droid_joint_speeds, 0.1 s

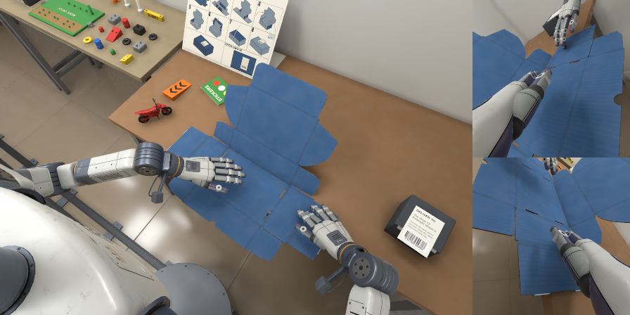R joints -6 47 0 107 78 -66 -49, 436 -309 784, 6 8 -99, 55 83 10, 16, tips 56 104 74, 26 141 100, 8 130 121, -18 138 103, -40 125 83. L joints 12 35 -43 126 34 -56 2, 408 34 812, 14 -18 -97, -58 79 -23, 29, tips 55 -104 75, 27 -143 96, 4 -153 103, -17 -145 98, -40 -123 85. Torso joints 680. Base. Camera 177 -250 1588, 40 31 -86, 55 -83 -5

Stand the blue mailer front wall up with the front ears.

[0.03, 0.02, 0.00, 0.01, 0.01, -0.03, 0.03, 0.80, 0.000, 0.000, 0.000, 0.000, 0.000, 0.000, -0.015, 0.081, -0.055, 0.000, 0.000, 0.000, 0.000, 0.000, 0.000, 0.04, -0.01, 0.01, 0.01, 0.03, -0.04, 0.01, 0.69, 0.000, 0.000, 0.000, 0.000, 0.000, 0.000, 0.000, 0.000, 0.000, 0.000, 0.000, 0.000, 0.000, 0.000, 0.000, -0.016, 0.000, 0.000, 0.00]
